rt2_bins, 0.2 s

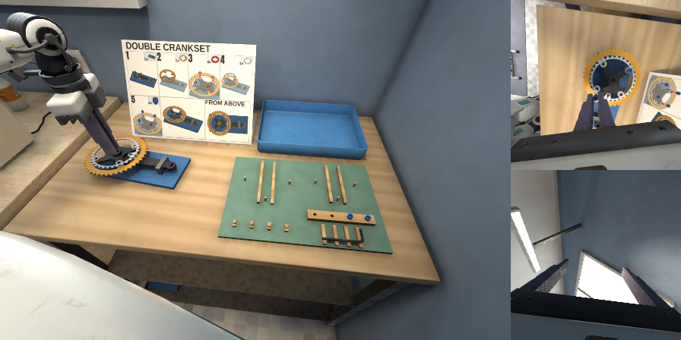R 384 -15 1883, 63 71 32, 44 2 -90, 128. L 393 539 974, 0 -1 -100, 85 52 -1, 12. Base. Head 22 48. Camera 143 30 1359, 62 26 -74, 38 -92 0

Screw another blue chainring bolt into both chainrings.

0 128 128 128 128 128 128 0 128 131 122 129 127 142 242 128 128 128 128 128
